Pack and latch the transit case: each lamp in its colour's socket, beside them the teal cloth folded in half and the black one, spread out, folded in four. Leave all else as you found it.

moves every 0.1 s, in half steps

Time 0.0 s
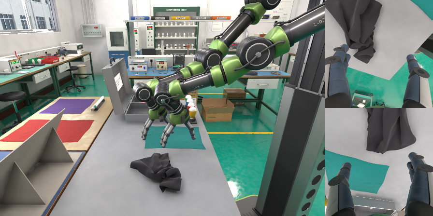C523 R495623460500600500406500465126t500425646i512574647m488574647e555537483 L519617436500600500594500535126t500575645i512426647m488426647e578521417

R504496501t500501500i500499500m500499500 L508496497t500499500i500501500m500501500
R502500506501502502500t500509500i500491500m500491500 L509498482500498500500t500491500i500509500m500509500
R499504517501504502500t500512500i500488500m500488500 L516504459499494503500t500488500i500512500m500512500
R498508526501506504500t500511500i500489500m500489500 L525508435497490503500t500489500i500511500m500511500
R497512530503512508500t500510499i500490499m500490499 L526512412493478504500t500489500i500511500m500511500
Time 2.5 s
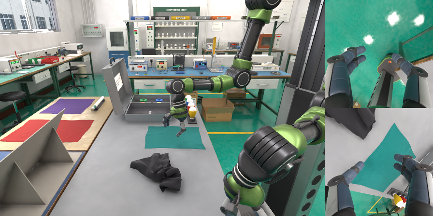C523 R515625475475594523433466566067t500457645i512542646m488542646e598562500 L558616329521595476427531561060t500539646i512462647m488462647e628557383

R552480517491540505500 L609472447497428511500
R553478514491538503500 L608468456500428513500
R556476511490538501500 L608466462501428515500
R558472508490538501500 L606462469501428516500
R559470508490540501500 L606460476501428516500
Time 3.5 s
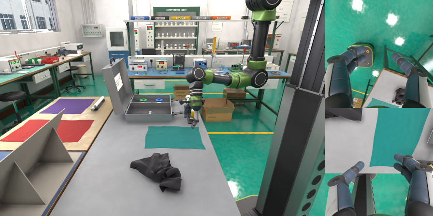C523 R538613478487597519479478595067t500457645i512542646m488542646e623563508 L599601319509600498405508468060t500539646i512462647m488462647e653563397

R565458500484538495500 L589440509502430525500
R566454497484536495500 L571450510502444520500
R566452495484536495500 L542468507
R566452495483534493500 L518484504
R565450493482534491500
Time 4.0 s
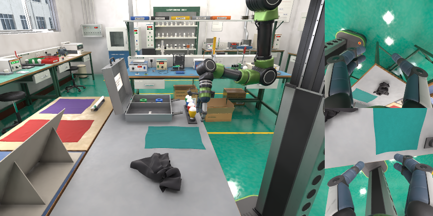C523 R551604477494599510503490599067t500457645i512542646m488542646e636562511 L609593321498600500418499442060t500539646i512462647m488462647e658564406

R563448492482532491500
R562446490482532491500
R552456491485526492500
R532472496 L503500501498500501500
hold
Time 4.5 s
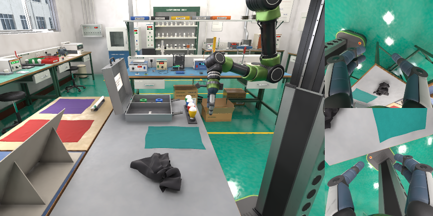C523 R562595475500600501521499598067t500457645i512542646m488542646e646559513 L609593320498600500418499442060t500539646i512462647m488462647e658564406

R504496501
hold
hold
L501498502 E503500
E521498
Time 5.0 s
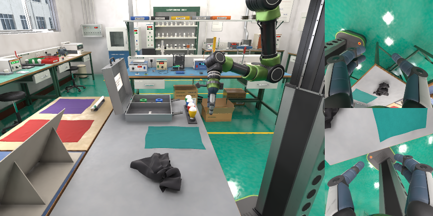C523 R562595475500600500521500598067t500457645i512542646m488542646e647559513 L609593320498600499418498442060t500539646i512462647m488462647e658564406

E552495
E584491
E603490
E602490
E579492
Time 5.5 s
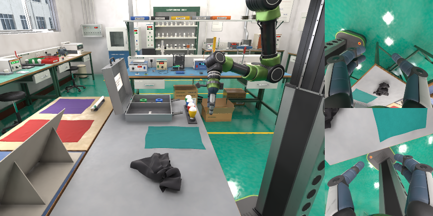C523 R562595475500600500521500598067t500457645i512542646m488542646e647559513 L609593320498600499418498442060t500539646i512462647m488462647e658564406

hold
hold
hold
hold
hold
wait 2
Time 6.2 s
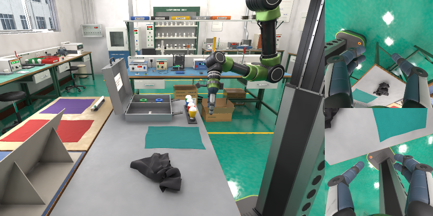C523 R562595475500600500521500598067t500457645i512542646m488542646e647559513 L609593320498600499418498442060t500539646i512462647m488462647e658564406

B500498499
B502493494
B504484486
B507474478
B508465471
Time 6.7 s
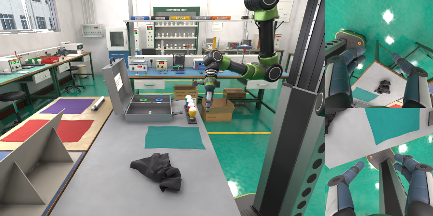C523 R559595485500600501525499597067t500457645i512542646m488542646e645559519 L599593328498600500416498446060t500539646i512462647m488462647e652564411

B510457464
B511449458
B513443452
B513438448
B514434444
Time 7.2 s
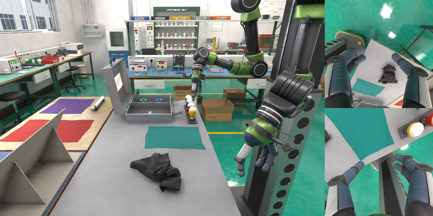C523 R548595527501600500541499591067t500457645i512542646m488542646e640559543 L562593366498600500408498461060t500539646i512462647m488462647e630564436

B514431442
B515430441
B515430441
B514431441
B514433443
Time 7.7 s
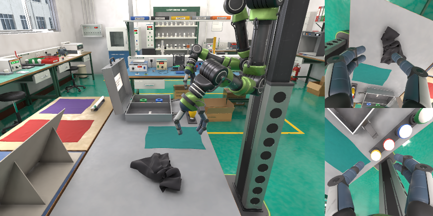C523 R546595581501600500560500580067t500457645i512542646m488542646e639559577 L525593421498600500402498481060t500539646i512462647m488462647e607564474

B513436447
B513442451
B511448456
B510455462
B509463469
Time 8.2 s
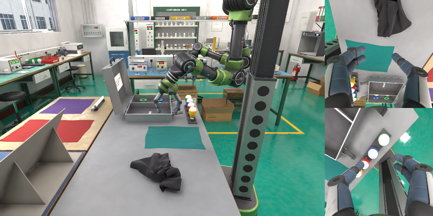C523 R553595623501600500572500569067t500457645i512542646m488542646e645559604 L506593467498600500400498497060t500539646i512462647m488462647e595564508

B507472476
B505480483
B503489491
hold
hold
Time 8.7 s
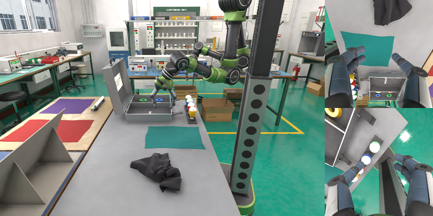C523 R556595633501600500575500566067t500457645i512542646m488542646e647559613 L502593480498600500400498502060t500539646i512462647m488462647e592564519

hold
hold
hold
hold
hold
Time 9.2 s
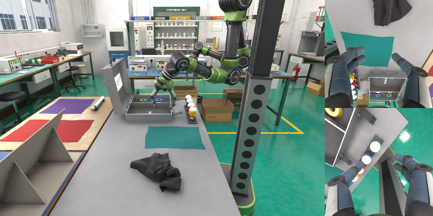C523 R556595632501600500575500566067t500457645i512542646m488542646e647559612 L502593479498600500400498502060t500539646i512462647m488462647e592564519

hold
hold
hold
R502504499 L502504499
R503516501e500516500 L503516501e500516500
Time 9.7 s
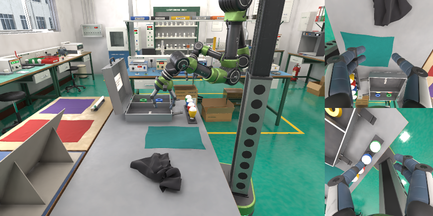C523 R556596632501600500575500566067t500457645i512542646m488542646e647559612 L502593479498600500400498502060t500539646i512462647m488462647e592564519

R503534501e500534500 L503532501e500534500
R503552501e500550500 L503550501e500550500
R502564499e502556499 L502564499e503556501
R500566500e502556499 L500566500e503556501
R502562499e502556499 L500562500e503556501
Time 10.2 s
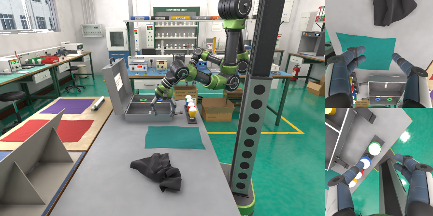C523 R556607632501600500575500566067t500457645i512542646m488542646e647567612 L502604479498600500400498502060t500539646i512462647m488462647e593572520

R503556501e500556500 L503556501e500556500
R503554501e500556500 L503554501e500556500
R503552501e500556500 L503552501e500556500
R502552499e498556501 L503550501e500556500
R502544499e496558502 L502542499e497556497
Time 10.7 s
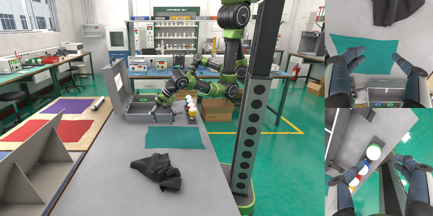C523 R556618632501600500575500566067t500457645i512542646m488542646e647578612 L502616479498600500400498502060t500539646i512462647m488462647e593583520

R500530500e496544502 L502528499e497542497
hold
hold
hold
R494528490
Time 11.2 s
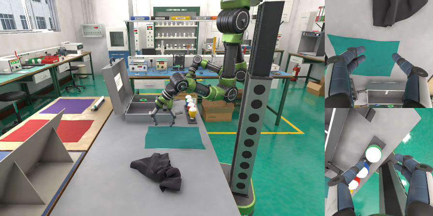C523 R555620632501600500575500566067t500457645i512542646m488542646e646584612 L502618479498600500400498502060t500539646i512462647m488462647e592589519

R487554479498498501500
R484574477
R488576481
R493572488
R498564494
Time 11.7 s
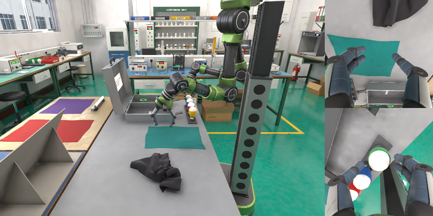C523 R553634628501600499574500567067t500457645i512542646m488542646e647584614 L502618479498600500400498502060t500539646i512462647m488462647e592589519

R501546497501498502500
hold
hold
Rt500504500i500496500m500496500
Rt500512500i500488500m500488500
